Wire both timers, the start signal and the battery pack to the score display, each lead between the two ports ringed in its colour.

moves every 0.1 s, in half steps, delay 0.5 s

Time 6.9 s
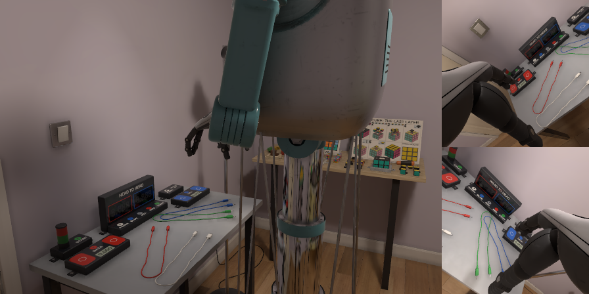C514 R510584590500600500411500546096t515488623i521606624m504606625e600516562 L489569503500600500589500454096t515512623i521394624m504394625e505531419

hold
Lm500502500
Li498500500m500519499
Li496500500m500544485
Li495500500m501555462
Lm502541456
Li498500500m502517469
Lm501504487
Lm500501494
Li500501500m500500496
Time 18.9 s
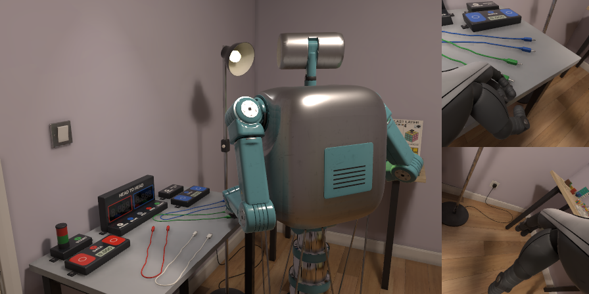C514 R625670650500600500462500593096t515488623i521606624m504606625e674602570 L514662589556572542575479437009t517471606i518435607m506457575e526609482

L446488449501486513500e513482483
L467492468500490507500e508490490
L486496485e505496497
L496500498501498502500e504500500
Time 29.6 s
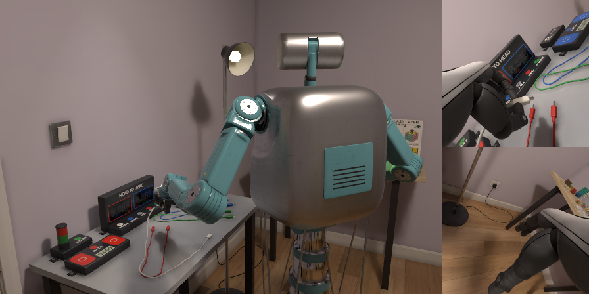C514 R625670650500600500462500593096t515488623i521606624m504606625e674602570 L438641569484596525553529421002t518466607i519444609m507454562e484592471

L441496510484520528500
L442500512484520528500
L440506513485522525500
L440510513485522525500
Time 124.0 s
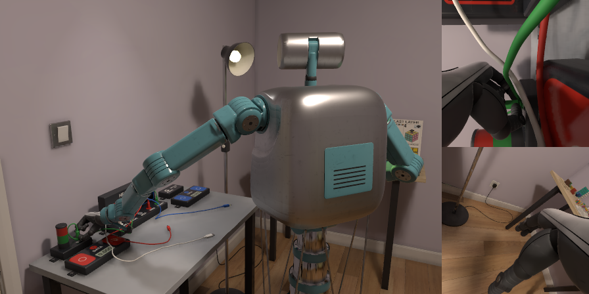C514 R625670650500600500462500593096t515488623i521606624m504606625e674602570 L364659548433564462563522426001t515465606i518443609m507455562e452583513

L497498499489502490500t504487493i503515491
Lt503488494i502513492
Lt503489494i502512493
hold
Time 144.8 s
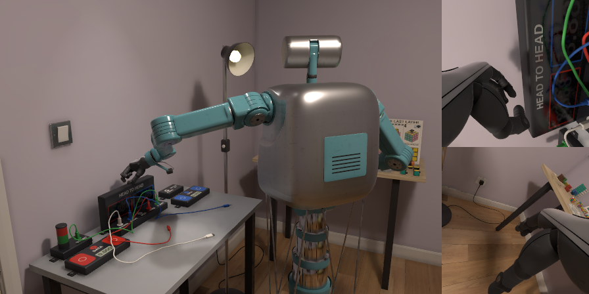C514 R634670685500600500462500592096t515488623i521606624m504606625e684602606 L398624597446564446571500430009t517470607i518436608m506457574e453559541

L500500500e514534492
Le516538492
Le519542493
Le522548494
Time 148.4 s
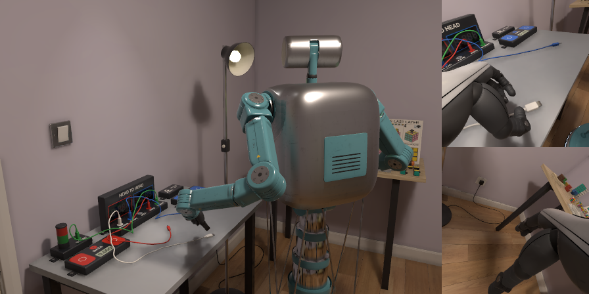C514 R634670685500600500462500592096t515488623i521606624m504606625e684602606 L483656554549582529552499414013t517473607i518433608m506457574e529590495

hold
hold
hold
L499502498
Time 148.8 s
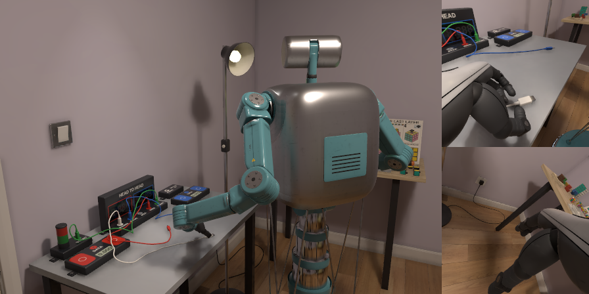C514 R634670685500600500462500592096t515488623i521606624m504606625e684602606 L484659554556577532550501413013t517473607i518433608m506457574e527592497

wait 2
L503510521499500498500
L507520543
L507528543
L505532527
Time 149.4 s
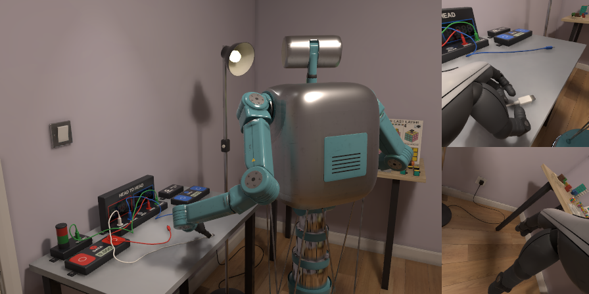C514 R634670685500600500462500592096t515488623i521606624m504606625e684602606 L483659553555577532550500413013t517473607i518433608m506457574e527592497

L503532512502500499500
L502526503
L500514500
hold
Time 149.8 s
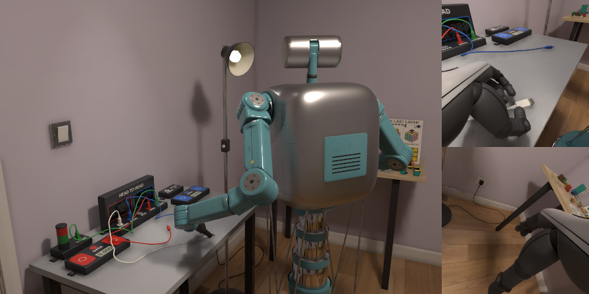C514 R634670685500600500462500592096t515488623i521606624m504606625e684602606 L484663560556576532550499413013t517473607i518433608m506457574e526595500

L500504500
Li499500500
Lt500497500i500502500
L500500500t500495500i500504500
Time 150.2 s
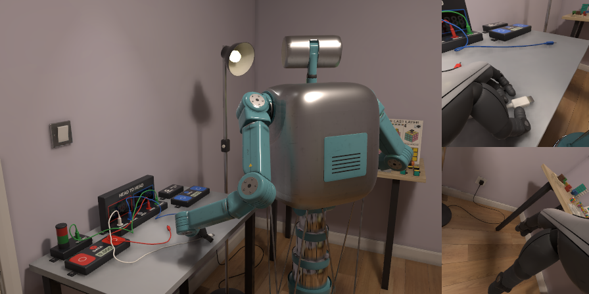C514 R634670685500600500462500592096t515488623i521606624m504606625e684602606 L485668562557576533550500413013t518473606i518433608m506457574e525598502

L499496498
L501496497i500504500
Li501504500
Lt500499500i501504500
Li500500501
Lt500493496i501508496m500500499
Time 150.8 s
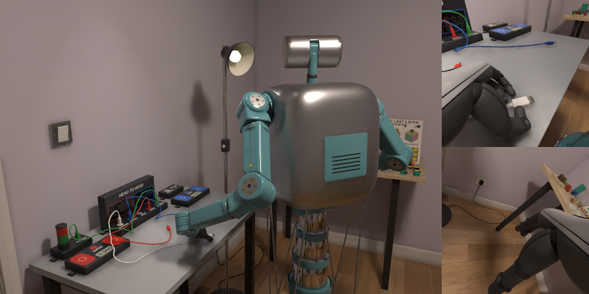C514 R634670685500600500462500592096t515488623i521606624m504606625e684602606 L485668562556576532550500413009t518470606i518435607m506457574e525598502

Lt502483490i503516489m500500497
Lt503477486i505522484
Lm500500497
Lt503475485i505524484m500500497
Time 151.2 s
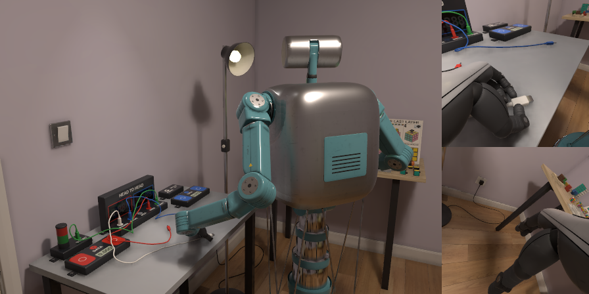C514 R634670685500600500462500592096t515488623i521606624m504606625e684602606 L485667562556576532550500413005t518468607i518439608m506457574e525598502

Lt502475484m500500497
Lt502475483m500500497
Li506523483m500500497
hold
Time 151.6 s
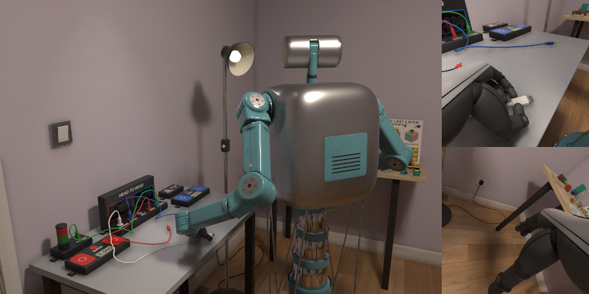C514 R634670685500600500462500592096t515488623i521606624m504606625e684602606 L485667562556576532550500413004t518467606i518439607m506457571e525598502

L500498500498500501500m500500497
L499486503498504508500
L497470511500508516500
L489448532500512523500m500499499
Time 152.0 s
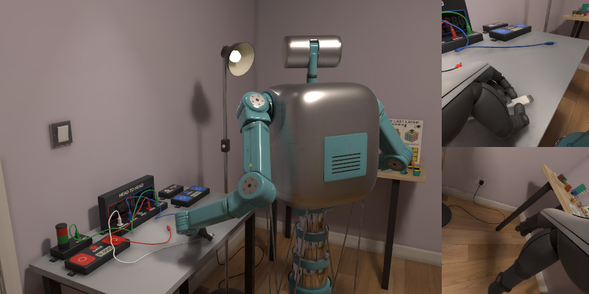C514 R634670685500600500462500592096t515488623i521606624m504606625e684602606 L485667562556576532550500413004t519467607i518440608m507457567e525598502

L481434554499516529500
L472434573499518533500
L468442582499516533500
L463452590499516533500
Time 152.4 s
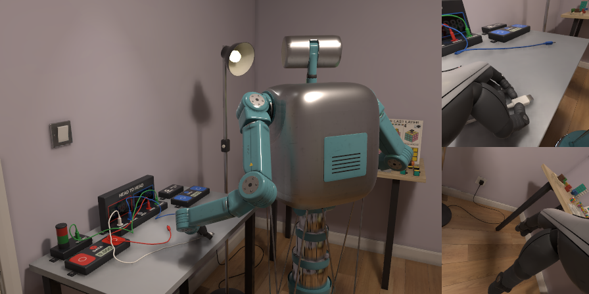C514 R634670685500600500462500592096t515488623i521606624m504606625e684602606 L484664563552580530547502412004t519467607i518440608m507457564e526596501

L462458593499518533500
L461464594499518533500
L461470594499516533500
L459474595499516533500e437526559
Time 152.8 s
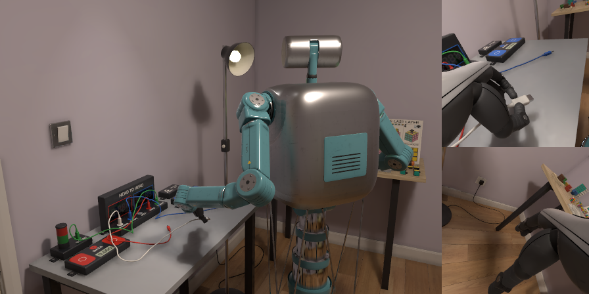C514 R634670685500600500462500592096t515488623i521606624m504606625e684602606 L478651577536590523534511407004t520467607i518440608m507456563e521595500

L459476595499516533500e437524566
L459478595499518533500e436518569
L459482595499518533500e439512574
L457484596500516535500e444508578
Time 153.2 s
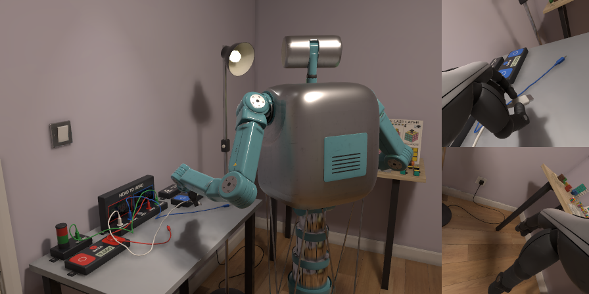C514 R634670685500600500462500592096t515488623i521606624m504606625e684602606 L469644597515597519518516403004t520467607i518440608m507456563e507600508

L456488594500516535500e450506579
L456492594499518533500e456502582
L456494594499518533500
L454498595499516533500
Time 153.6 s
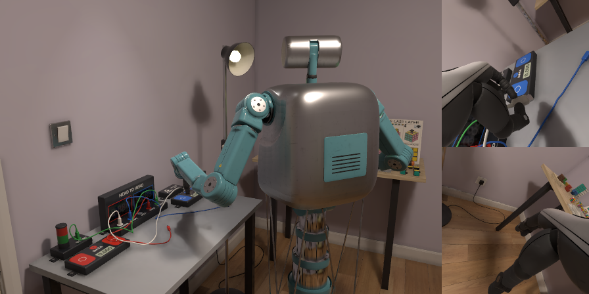C514 R634670685500600500462500592096t515488623i521606624m504606625e684602606 L459639618493598517501517401004t520467607i518440608m507456563e493604523

L453502593499516533500
L453508593499518533500
L454516591499518533500t500475482i506524482m500499499
L453528584499518533500
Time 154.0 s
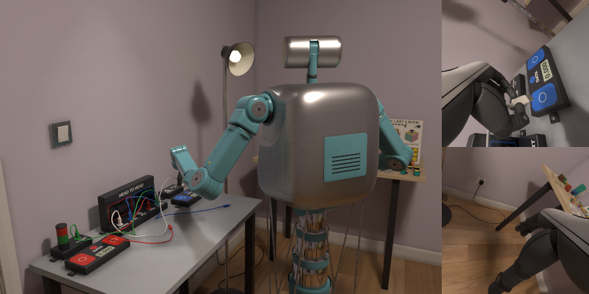C514 R634670685500600500462500592096t515488623i521606624m504606625e684602606 L448637638470594518484514402004t520467607i518440608m507456563e483604541

L455538576499518533500
L467548555499518533500
L479552531499516533500
L492544514500512523500
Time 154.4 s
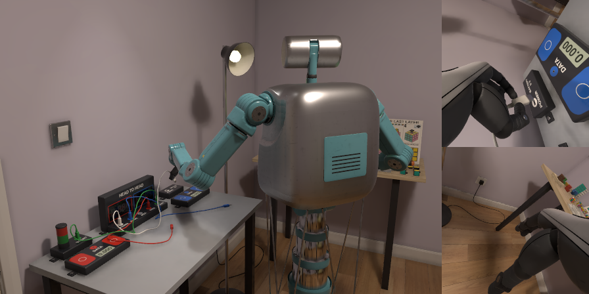C514 R634670685500600500462500592096t515488623i521606624m504606625e684602606 L437638659450584522469507405004t520467607i518440608m507455563e478601560

L499530503500506512500
hold
L502506499
hold
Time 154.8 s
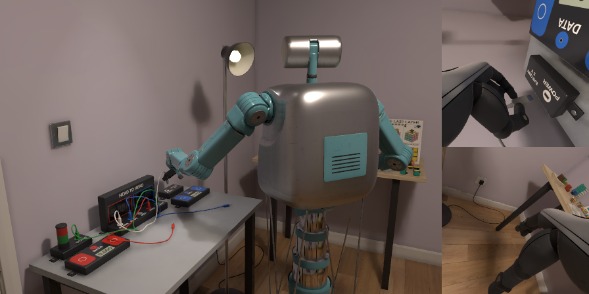C514 R634670685500600500462500592096t515488623i521606624m504606625e684602606 L428647671434570528457496410005t519467607i518440608m507455562e478598573

hold
hold
hold
hold
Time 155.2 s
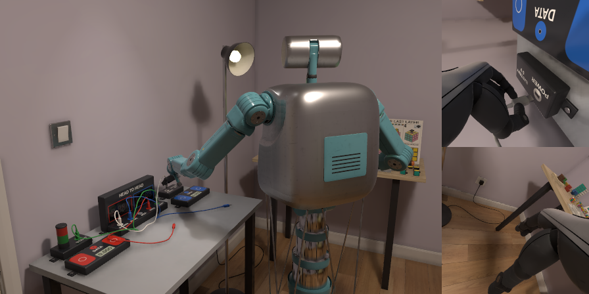C514 R634670685500600500462500592096t515488623i521606624m504606625e684602606 L428651672431566530455493411005t519467607i518440608m507455562e478599574

L503506501500504500500
L504512500501508502500
L502514499
L500512500
L500510500
L502510499
hold
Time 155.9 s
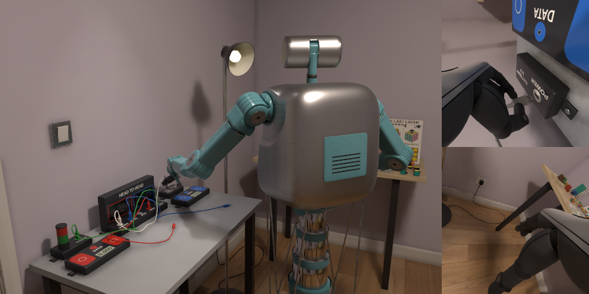C514 R634670685500600500462500592096t515488623i521606624m504606625e684602606 L428651672432566532453494412005t519467607i518440608m507455562e478598574

hold
hold
L501506497
L501506497501500497500
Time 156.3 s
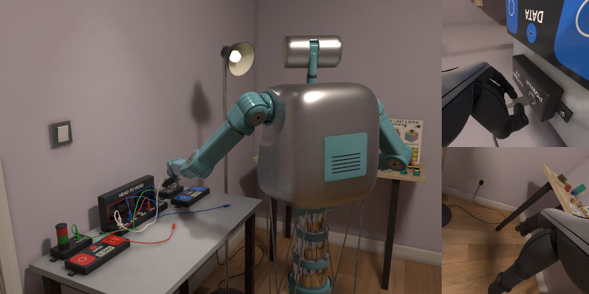C514 R634670685500600500462500592096t515488623i521606624m504606625e684602606 L428654672432565533452494413005t518467607i518440608m507455562e478598575

L501508497509502492500
L500510496517502490500
L499512494521500488500
L500512496519500489500
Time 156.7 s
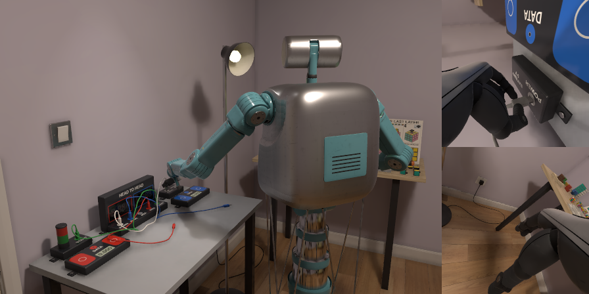C514 R634670685500600500462500592096t515488623i521606624m504606625e684602606 L429654672432565533452494413005t517467607i518440608m507455562e478598575

L501512497510500494500
hold
hold
L501508497499500498500
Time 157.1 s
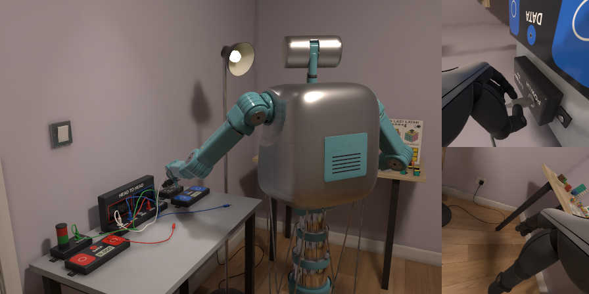C514 R634670685500600500462500592096t515488623i521606624m504606625e684602606 L429654672436565540451505413005t515467607i518440608m507455562e477598573

L501510497502500496500
L501514497507500496500
L503516498
L503520498
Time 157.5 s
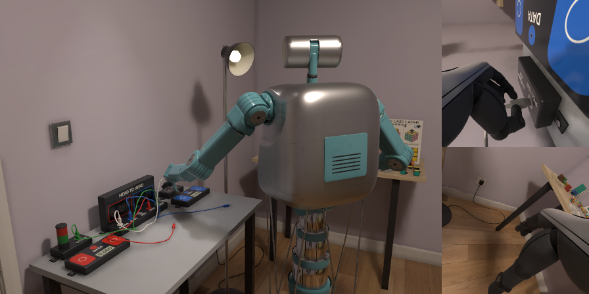C514 R634670685500600500462500592096t515488623i521606624m504606625e684602606 L429655672438565544452513413004t514466607i518440609m507455562e478599573

L502522499
L502518499t508477484i506525480
L502514499
L502514499
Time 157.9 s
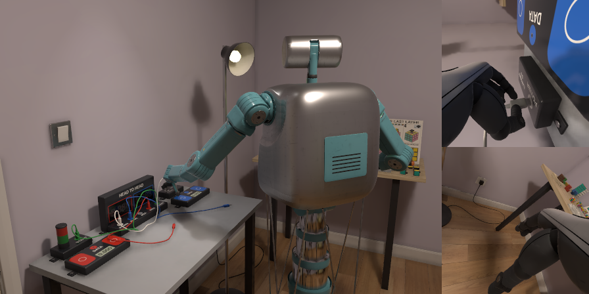C514 R634670685500600500462500592096t515488623i521606624m504606625e684602606 L429655672439564546452517414004t513466606i518439609m507455562e480600574

L503516498
L503516498
L502512499
hold
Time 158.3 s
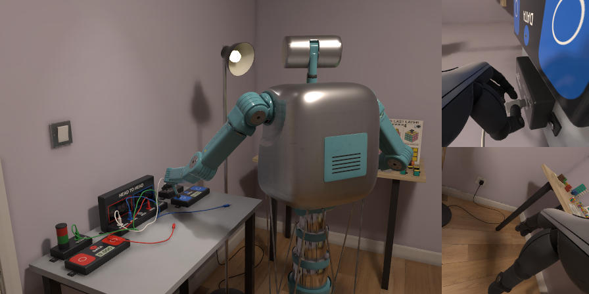C514 R634670685500600500462500592096t515488623i521606624m504606625e684602606 L429657672439564546452516414004t514466606i518439609m507455562e481600575

hold
L502514499
L502516499
hold
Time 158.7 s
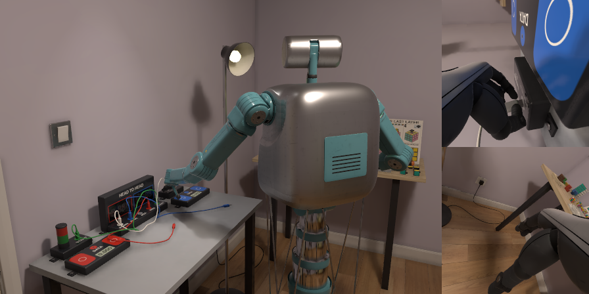C514 R634670685500600500462500592096t515488623i521606624m504606625e684602606 L429658672439564546452516414004t515466606i518439609m507455562e482601576

hold
hold
L502512499
L500506500
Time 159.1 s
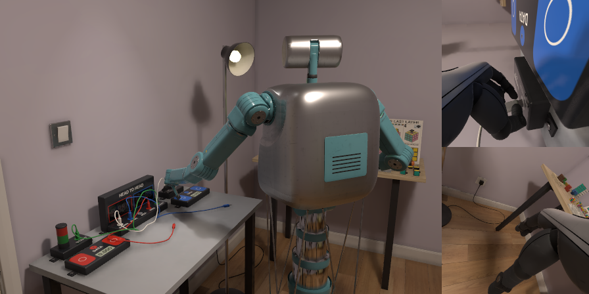C514 R635670685500600500462500592096t515488623i521606624m504606625e684602606 L429658672439564546452517414004t515466606i518439609m507455562e482601577

L500500500494500501500
L501494502489500504500
L501486502484500508500
L504480502482502509500t505479487i505522483
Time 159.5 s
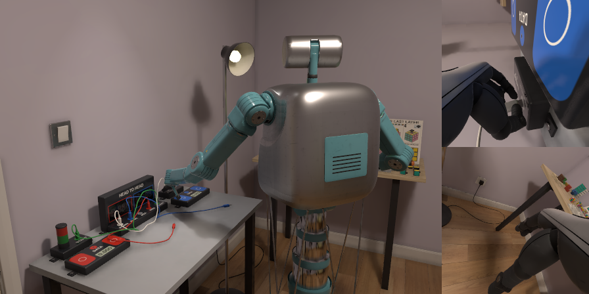C514 R635670685500600500462500592096t515488623i521606624m504606625e684602606 L429658672439564546452517414004t515466606i518439609m507455562e482601577

L503472501481502511500t504483490i504518487m500500498
L501466502481500511500t502486492i503515490m500499498
L498468501488498507500t500488493i502511493m500500499
L497472499i502510495m500500501
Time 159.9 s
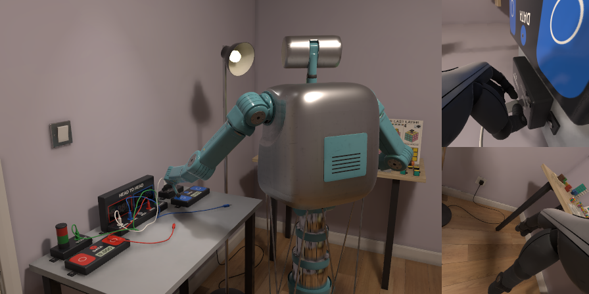C514 R634670685500600500462500592096t515488623i521606624m504606625e684602606 L429657672437566541452508413004t517467607i518440609m507455562e477598574

L499484498t500485491i501508497
hold
L500500500
hold
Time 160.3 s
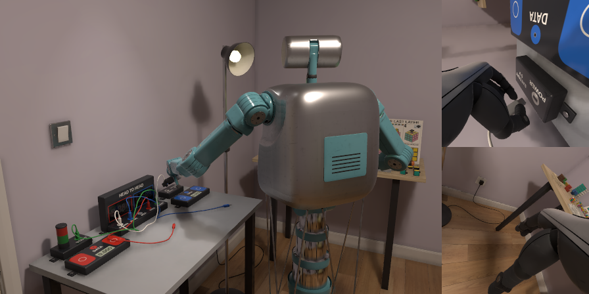C514 R634670685500600500462500592096t515488623i521606624m504606625e684602606 L429650672432565534451494413006t519469609i519443605m507454561e474595573

L500498500501498497500
L500486500498492485500
L504474495498486473500
L514458477498482466500t500485490i501507498m500501501
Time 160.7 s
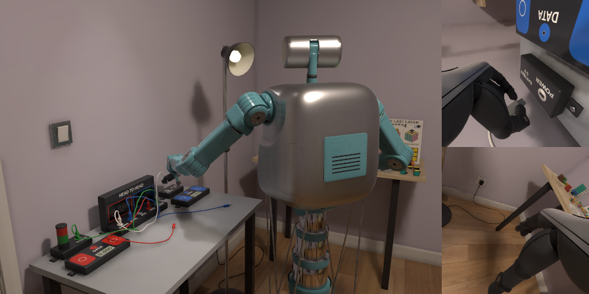C514 R634670685500600500462500592096t515488623i521606624m504606625e684602606 L429648672432566533451494413005t519469609i519443605m507454562e474595572

L532452455498480466500
L545460435497480467500t501483489i502508497
L554478423498480466500t501481487i502512493
L558494418497480464500t501480486i503516490
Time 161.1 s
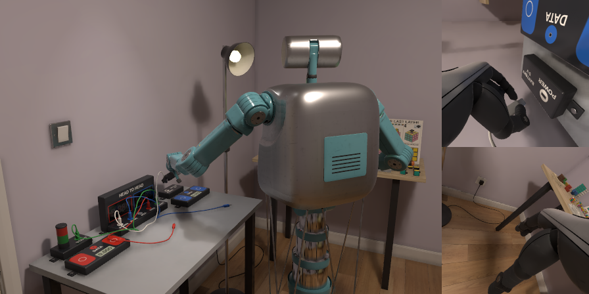C514 R634670685500600500462500592096t515488623i521606624m504606625e684602606 L429645671438573529456498410005t519469609i519443605m507454562e473594572

L560504417497482464500t502479485i504519487
L559512416498482466500t502476484i505521486
L559518416498480466500t502474481i505523483
L560522417497480464500
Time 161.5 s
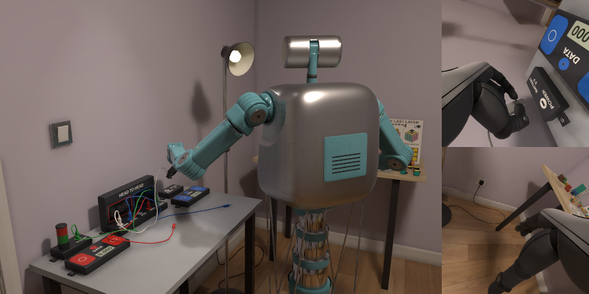C514 R634670685500600500462500592096t515488623i521606624m504606625e684602606 L439638658454587520470506405005t519467607i518440608m507455563e471595558

L558526418496482465500
L557530419496482465500
L555534420498480466500e544502429
L553538421498480466500t502476482i505522484e550502432
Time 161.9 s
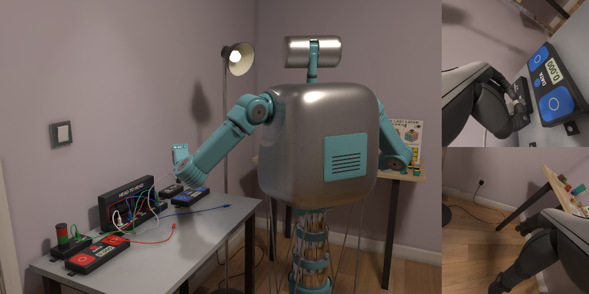C514 R634670685500600500462500592096t515488623i521606624m504606625e684602606 L453640640476596514487511401004t519467607i518440608m507455563e474596540

L554542423498482466500t501479486i504519488m500499499e551498437
L552550424497482464500t500483489i503515491m500499498
L548556429496482465500t499487491i502511493
L538556442497480467500
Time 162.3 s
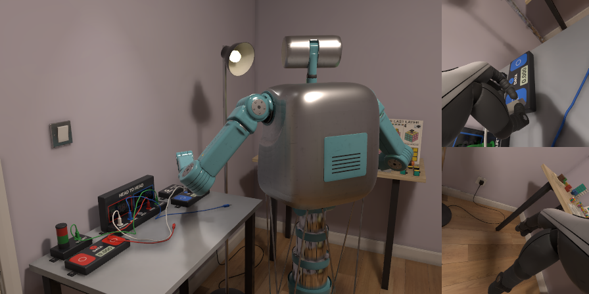C514 R634670685500600500462500592096t515488623i521606624m504606625e684602606 L466646622500599510504510401004t519467607i519440608m507455563e481596524

L526554458498482469500t500488492i502511494m500500501
L513544476497484472500
L504530488498488478500
L501514497500494488500
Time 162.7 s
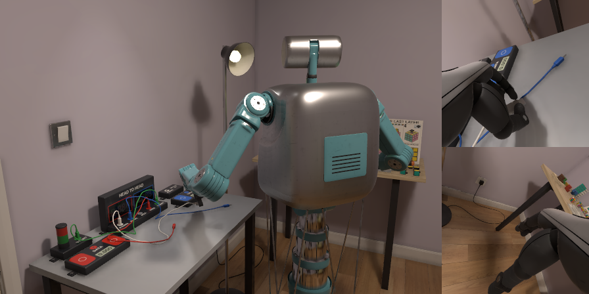C514 R634670685500600500462500592096t515488623i521606624m504606625e684602606 L478657606524597510520505402005t519467607i518440608m507454561e492595511

hold
Lt501489494i503513492
hold
L500500500500500500500t501492496i502510495
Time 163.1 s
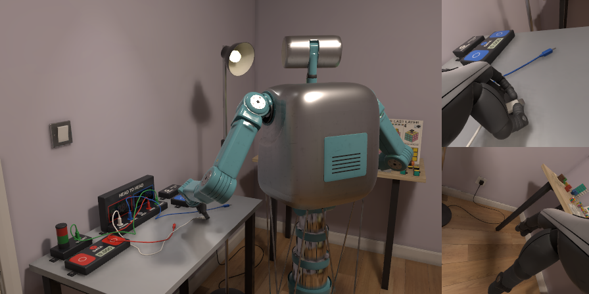C514 R634670685500600500462500592096t515488623i521606624m504606625e684602606 L482666600542590513532498405005t518467606i518439609m507454562e496596510

Lt500497499i500503499
Lt500501500i499499500
Li499498500
Lt500502500i499497500
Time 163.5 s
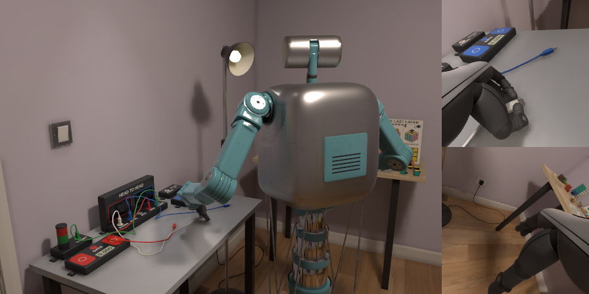C514 R634670685500600500462500592096t515488623i521606624m504606625e684602606 L483666600543589513533498406005t518467606i519439609m507454562e496596510

Lt500506501i499494500m500501503
Li499495499m500501506
Lt500504500
Lm500500506
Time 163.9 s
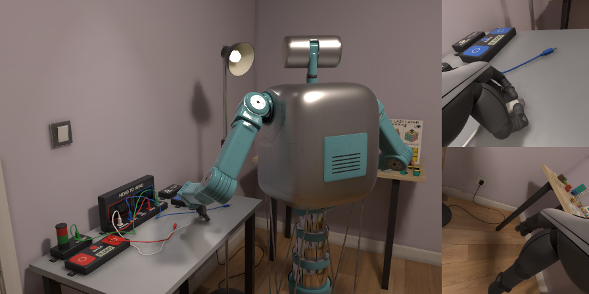C514 R634670685500600500462500592096t515488623i521606624m504606625e684602606 L483666600544589513533498406006t518467606i518439609m507454562e496597510

Lm500500506
Lm500501505
Lm500501503
Lm500501502
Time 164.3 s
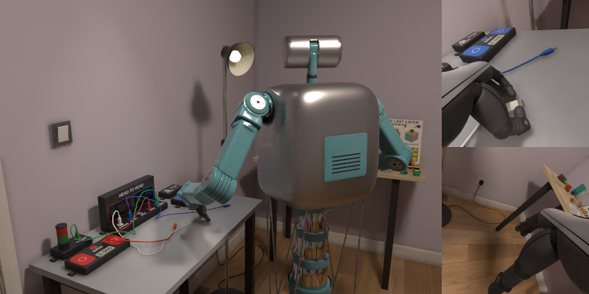C514 R634670685500600500462500592096t515488623i521606624m504606625e684602606 L483666599544589513533498406014t518473607i517433608m507455567e496597510

hold
hold
L493478500504506491500
L487460498506514480500
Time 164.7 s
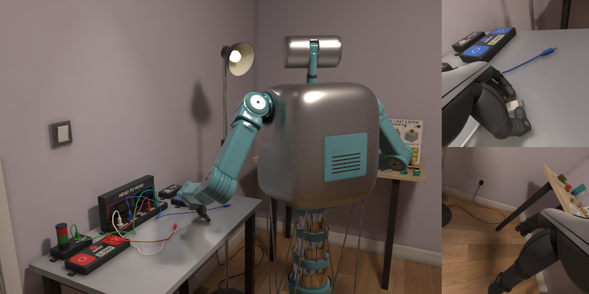C514 R634670685500600500462500592096t515488623i521606624m504606625e684602606 L483666599544589513533498406014t518473606i517433608m507457574e496597510

L485474498507516477500
L485498498508516479500
L485518498508512481500
L487528498504510488500
L493530500503506493500
L497526499
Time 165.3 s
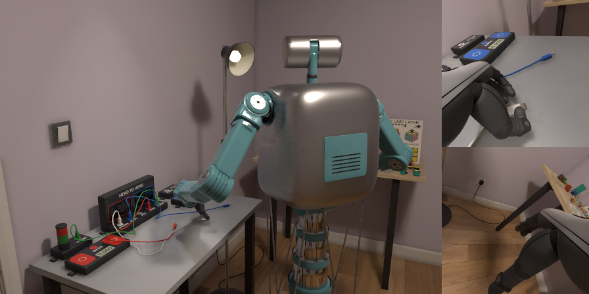C514 R634670685500600500462500592096t515488623i521606624m504606625e684602606 L481661599552584513527498404013t518473606i517433608m507457574e491595512

L502516499
hold
hold
hold
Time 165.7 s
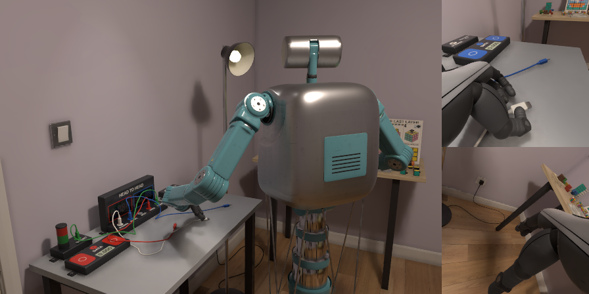C514 R634670685500600500462500592096t515488623i521606624m504606625e684602606 L479665599563577511518500402013t518473606i517433608m507457574e489599519

L500502500
L500504500
hold
hold
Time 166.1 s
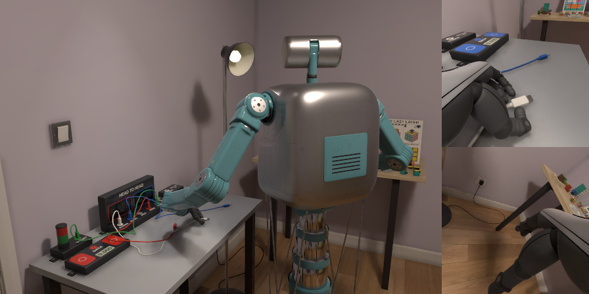C514 R634670685500600500462500592096t515488623i521606624m504606625e684602606 L479668599563577512518500402013t518473606i517433608m507457574e490600520

L500498500t500497500i500503500
L500494500t500495500i501505500
hold
Li501505500
Lt500498500i500505500
Li500505500
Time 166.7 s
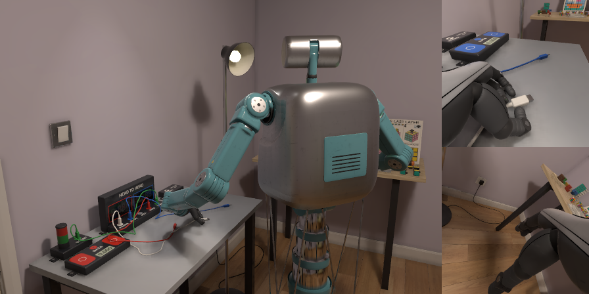C514 R634670685500600500462500592096t515488623i521606624m504606625e684602606 L479668599563577512518500402013t518473606i517433608m507457574e490600520

Lt500499498i500503498
L500500500t501490494i502510493m500500497
Lt502481489i504517488
Lt503478488i505520486m500500497
